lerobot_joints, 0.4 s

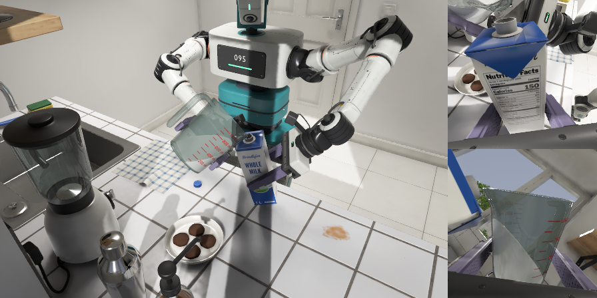R joints 94 -12 -118 70 -25 -73 -95, 646 192 281, 84 35 41, 1 -77 64, 108. L joints -34 132 7 94 5 50 -87, 506 267 129, 23 -69 -69, -89 -44 14, 66. Torso joints 376. Camera 1109 589 693, -67 -47 -57, -56 83 -2
{"right_j1.pos": 93.5, "right_j2.pos": -11.8, "right_j3.pos": -118.0, "right_j4.pos": 69.7, "right_j5.pos": -24.7, "right_j6.pos": -72.8, "right_j7.pos": -94.9, "right_grip.pos": 84, "left_j1.pos": -34.1, "left_j2.pos": 132.3, "left_j3.pos": 6.7, "left_j4.pos": 93.9, "left_j5.pos": 5.4, "left_j6.pos": 50.1, "left_j7.pos": -87.4, "left_grip.pos": 52, "t1.pos": 376.1}

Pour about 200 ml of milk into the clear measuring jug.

{"right_j1.pos": 94.7, "right_j2.pos": -12.3, "right_j3.pos": -119.9, "right_j4.pos": 69.3, "right_j5.pos": -24.4, "right_j6.pos": -73.3, "right_j7.pos": -93.9, "right_grip.pos": 79, "left_j1.pos": -33.7, "left_j2.pos": 132.4, "left_j3.pos": 6.5, "left_j4.pos": 94.0, "left_j5.pos": 5.3, "left_j6.pos": 50.3, "left_j7.pos": -87.2, "left_grip.pos": 48, "t1.pos": 375.9}
